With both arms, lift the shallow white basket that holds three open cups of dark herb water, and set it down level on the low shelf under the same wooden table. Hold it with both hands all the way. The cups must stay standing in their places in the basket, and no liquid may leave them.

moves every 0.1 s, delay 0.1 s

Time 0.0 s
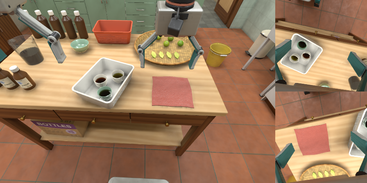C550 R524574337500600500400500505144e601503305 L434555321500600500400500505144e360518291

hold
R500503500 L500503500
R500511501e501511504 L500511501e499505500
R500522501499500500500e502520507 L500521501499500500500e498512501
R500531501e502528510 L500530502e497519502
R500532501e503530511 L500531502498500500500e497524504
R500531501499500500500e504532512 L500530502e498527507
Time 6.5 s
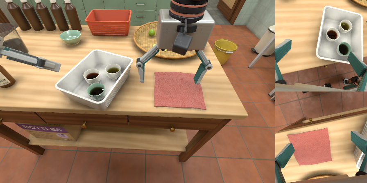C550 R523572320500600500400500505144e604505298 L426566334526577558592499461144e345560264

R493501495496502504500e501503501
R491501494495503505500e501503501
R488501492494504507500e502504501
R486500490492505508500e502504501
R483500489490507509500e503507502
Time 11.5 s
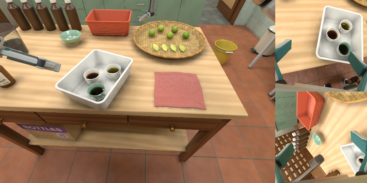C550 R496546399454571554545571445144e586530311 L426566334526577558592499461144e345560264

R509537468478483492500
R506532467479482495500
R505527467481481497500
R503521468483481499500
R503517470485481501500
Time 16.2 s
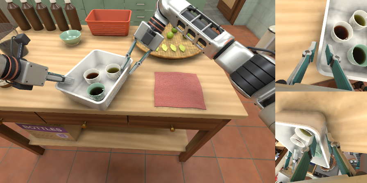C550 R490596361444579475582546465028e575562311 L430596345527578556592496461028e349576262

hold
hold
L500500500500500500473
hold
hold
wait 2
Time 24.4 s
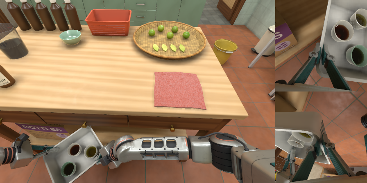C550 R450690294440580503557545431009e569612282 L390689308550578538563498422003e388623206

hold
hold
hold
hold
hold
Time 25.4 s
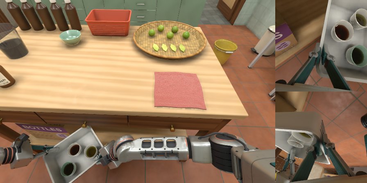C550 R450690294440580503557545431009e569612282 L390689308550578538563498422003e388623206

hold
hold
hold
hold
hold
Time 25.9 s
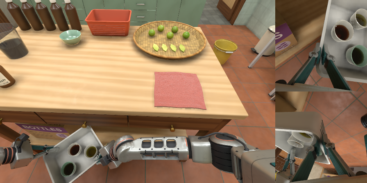C550 R450690294440580503557545431009e569612282 L390689308550578538563498422003e388623206

hold
hold
hold
hold
R500498500501502503500 L499499500499500501500
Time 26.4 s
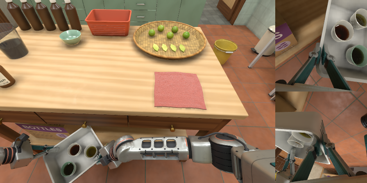C550 R450690294440580503557545431009e569612282 L390689308550578538563498422003e389623206

R499497499500502504500 L499499501498501502500
R498497497498504505500 L499497502496502503500
R497496495497505505500 L499496502495504503500
R497495493496506506500 L498495502494504504500
R496495493496506506500 L498495502494505503500
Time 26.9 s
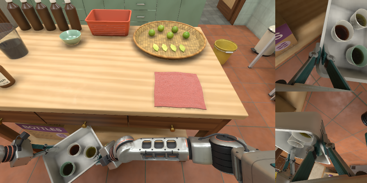C550 R450690294439579503554544429009e569613281 L390688309550579535561497421004e386622208

R497495494496505505500 L498496502494504503500
R497496496 L498497502
R499497498499503504500 L499498501497501502500
L499499500
hold
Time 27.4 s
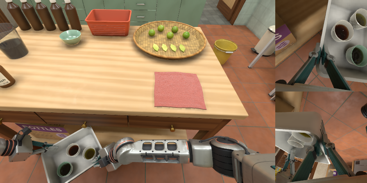C550 R448689291437578501549541423009e570614279 L390687310549583527557493418003e381620212

hold
hold
hold
hold
R501497501
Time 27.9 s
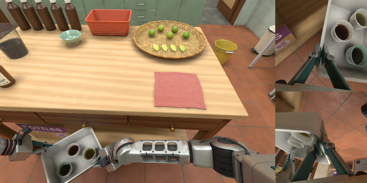C550 R448689291436577501549541423009e570614279 L390687310549583527557493418003e381620212

L500500500
Re507507498 L500499501e502504500
R500497501e508512499 Le500507499
R500497501e510518500 L499499501500500501500e499509498
R501497502e511522502 Le496510497
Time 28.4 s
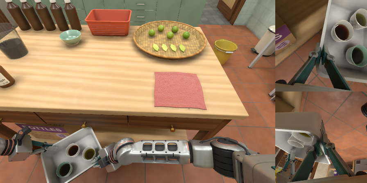C550 R448687290436577501549541423009e571615278 L390685309549583527557493418003e381620211

R501496502e511526503 Le495512497
Re512529504 Le494513497
Re511533505 Le493514497
R500497502502501503500e511537505 Le492515497
R500496502e510539505 L499498502e492516497
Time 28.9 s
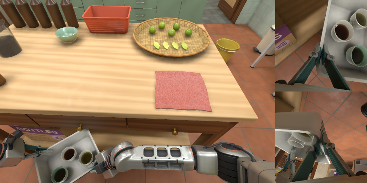C550 R448679283437578501549541423009e572615274 L389678301549583527557493418003e379616203

Re509540505 Le492516498
Re508540505 Le492515498
Re507540504 L500498501e492515498
R500498501e505541503 Le492514498
Re504541502 Le492514498
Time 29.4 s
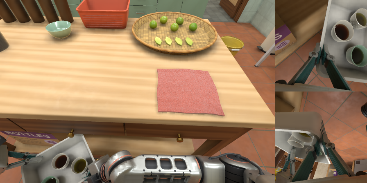C550 R447664270437578501549541423009e573617265 L389663289549583527557493418003e375609188

Re502540502 L500499500e493514499
R500498501e501539502 Le493514500
R500498500e500539501 L500500500e494514500
Re499536500 Le494513500
Re500531499 Le495511501
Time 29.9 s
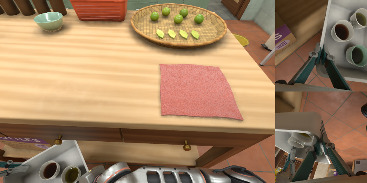C550 R447650259437578501549541423009e570617256 L388648277548583527557493418003e372599177

R500498500e500524498 Le495509501
Re502519496 L500500500
hold
hold
hold
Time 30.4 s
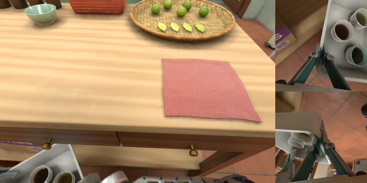C550 R446642254437578502549542423009e569615252 L388640272548583527557494418003e370594172

hold
L500502499499500500500
R502502500 L501505500
R504506502 L503509501
R508513505500500503500 L507516503499499500500
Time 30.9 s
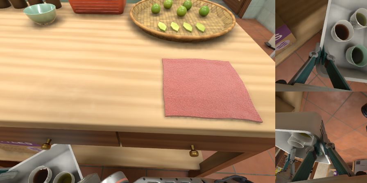C550 R447642254437578502549542423009e569615252 L388640273548583527557494418003e370594172

R512521507 L511524505
R517530510500500502500 L516534508499499499500e512517507
R521537513 L520541510499499499500e515521510
R524541515 L523546513499499499500e518524513
R526543518500501502500 L525547515e519524515
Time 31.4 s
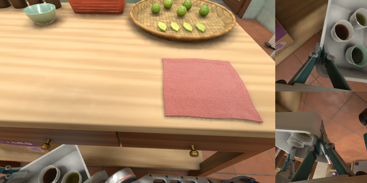C550 R452652257437578500550540423009e577616251 L393651275549583526557492418003e375600175

R528542519 L526547518499499500500e519524518
R529542521500501501500 L528547520499499500500e519524521
R531540523 L530545523499500500500e519524525
R532538524501503501500 L531542526499501500500e519524529
R533534526501504502500 L533537531499502500500
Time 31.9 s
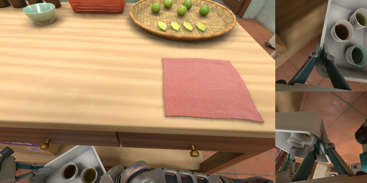C550 R463669265438578498551539423008e587614250 L404669283551582526557491418003e382609183

R533529528501505502500 L535532535499503500500
R533523531502506502500 L535526540499504501500e503515545
R531519533502507502500 L534521543499505501500e501512549
R528515534502509502500 L532517546499506501500e499509554
R525512534502509502500 L530514548499507501500e496505559
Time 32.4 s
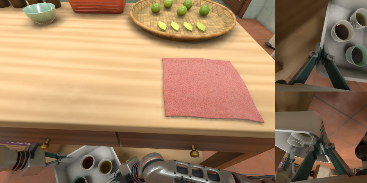C550 R475681276438579501547538420008e596612251 L418681297552582522552490415003e385616201

R522510535502510502500 L528511550500507501500e498503562
R519508535502510502500 L526509552500508501500e503501564
R516506536502511502500 L524507553500508501500e510500566
R514504536502512502500 L522505554500509501500e515498568
R512503536502512502500 L522505554499509501500
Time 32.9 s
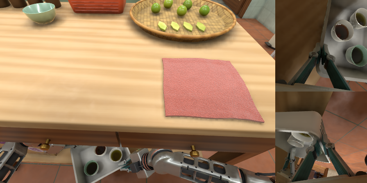C550 R483685289439579509537538415008e598611251 L429685318555582516542490410003e387616227

R510503536502512502500 L521505554499509501500e515488571
R509504535502511502500 L519505552500509501500e516484568
R508505532502510502500 L517506547500508501500
R506506527503509501500 L514507539500506501500
R505508522503507501500 L512509532500505501500
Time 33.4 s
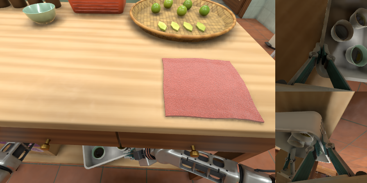C550 R487687302440579516526538411008e597611252 L436687336556582509530490405003e392612249

R504509517503506501500 L509510524500504501500
R504509513502505502500 L507511519
R503509509502504502500 L505511513499502501500
R502508506 L503510509
R501508504 L502509505
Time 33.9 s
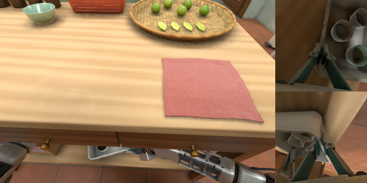C550 R489691309441579520520538409009e594611253 L440692346557582505524490403003e401606265

R501508503 L501509503
R501507502 L501507501501500500500
hold
L500503500
hold
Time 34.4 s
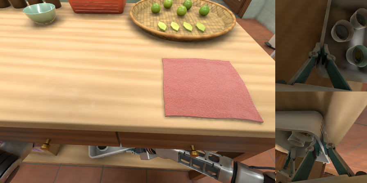C550 R489693309440577520519538409010e594611254 L440694348555583503524488404004e403605268

R500502501
hold
hold
hold
hold
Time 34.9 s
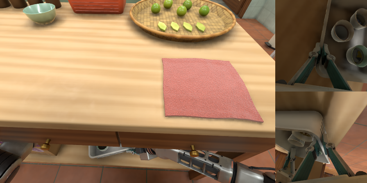C550 R489693309440577520518538409009e594611254 L440694348555583504524488404003e403605268

R501498500500500500500
hold
hold
hold
hold
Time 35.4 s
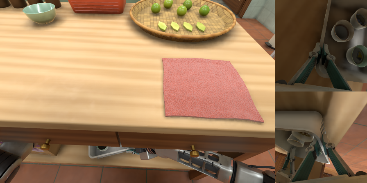C550 R489693309441578518519536409009e593610254 L441694347555583503524488404003e403605268

R501498500500500500500
hold
hold
hold
R501498500502500501516
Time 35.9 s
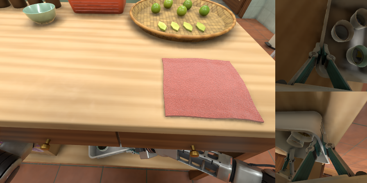C550 R489693309441579517520534408008e593610255 L441694347556583503524488404003e403605268

R500501500
hold
hold
hold
hold
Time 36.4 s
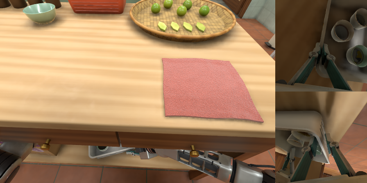C550 R489693309441579518520536409024e593610255 L440694347555583504524488404003e403605268

hold
L500501501502500499518
hold
hold
hold
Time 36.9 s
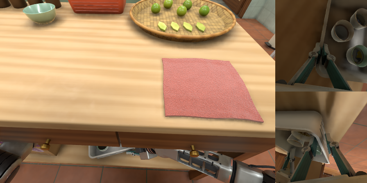C550 R489693309441578518520536409024e593610254 L440694348556583504524489404021e403605268

L500498500
R501498501 L498494500
R503494500 L496489499
R507484499 L493479499
R510476496 L490470498
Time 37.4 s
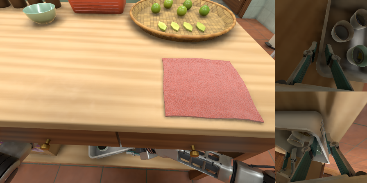C550 R489692309441578518520536409024e595610254 L440692348556583505524490403024e401606266

R509472491 L488468494
R506475485 L486472486
R500483480 L486483476
R496491477 L486490467e475509464
R493496475 L485496456e473511455
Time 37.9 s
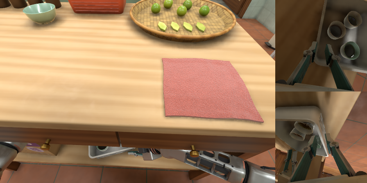C550 R491683304441578518520536409024e601609252 L435682343556583505524490403024e390607257

R491498473 L482499447e471510447
R490499471 L480500441e468507441
R490500470500500500536 L479500437500500500536e468503439
R489500469 L479500436e470499438
R489500469500500500540 L479500436499501500540e472496439
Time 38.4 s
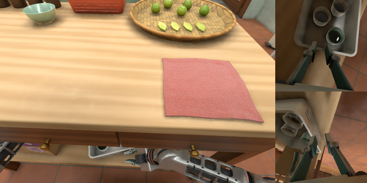C550 R489682295441578518520536409024e601612247 L428682324556583506524490404026e380610239

R490500471500500500540 L480499440499501499540e476493444
R492500475500500500540 L482500447499501499540
R493500481500500500540 L486500459500500499540
R495500486500500500540 L490500471500500500540
R497501491500500500540 L494500483
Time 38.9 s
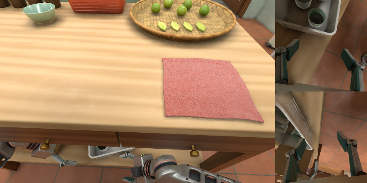C550 R485682283441578518520536409109e600616239 L420681301556583506524490403123e370607215

R499501496500500500525 L497500492
hold
hold
R500500500
hold
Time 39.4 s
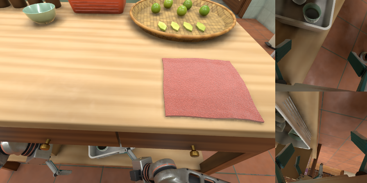C550 R484682282441578518519536409144e600616239 L419681297556583506524490403144e369607213

hold
hold
hold
hold
hold
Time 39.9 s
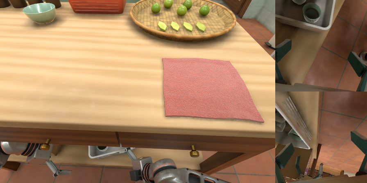C550 R484682282441578518520536409144e600616239 L419681297556583505524490403144e369607213

hold
hold
hold
hold
hold
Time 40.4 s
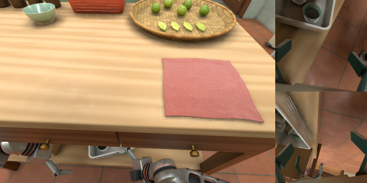C550 R484682282441578518520536409144e600616239 L419681298556583505524490403144e369607213

hold
hold
hold
hold
hold
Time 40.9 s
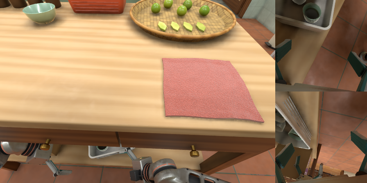C550 R484682282441578518520536409144e600616239 L419681298556583505524490403144e369607213

done
